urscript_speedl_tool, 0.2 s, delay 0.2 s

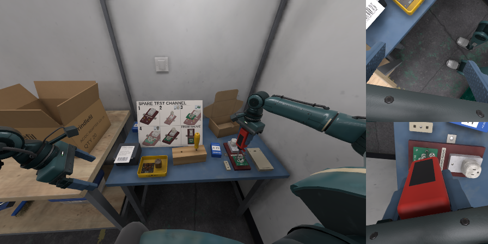R 300 423 438, 1 100 -2, -35 2 93, 42. L -306 371 232, 38 89 24, 53 0 -85, 110. Camera 1414, 0 59 81, 100 0 0

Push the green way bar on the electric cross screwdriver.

speedl(in_tool([0.002, -0.004, 0.003, 0.00, 0.00, 0.00]), a=5) # right
rq_move(182) # right
speedl(in_tool([0.000, 0.000, 0.000, 0.00, 0.00, 0.00]), a=5) # left
rq_move(0) # left
